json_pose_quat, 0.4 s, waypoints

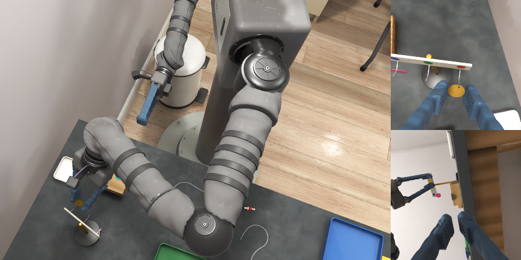R 320 143 15, 40 92 0, 0 0 -100, 8. L 482 430 119, 32 39 -86, 74 -67 -2, 23. Camera 299 720 1220, -11 -40 -91, -99 6 9
{"right": {"position": [0.320, 0.143, 0.015], "rotation": [0.693, -0.692, 0.144, -0.143], "gripper": 0.008}, "left": {"position": [0.482, 0.430, 0.119], "rotation": [0.118, -0.882, -0.391, -0.235], "gripper": 0.023}}

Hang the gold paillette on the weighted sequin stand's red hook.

{"right": {"position": [0.319, 0.143, 0.015], "rotation": [0.693, -0.692, 0.143, -0.143], "gripper": 0.009}, "left": {"position": [0.485, 0.432, 0.117], "rotation": [0.119, -0.880, -0.394, -0.235], "gripper": 0.022}}
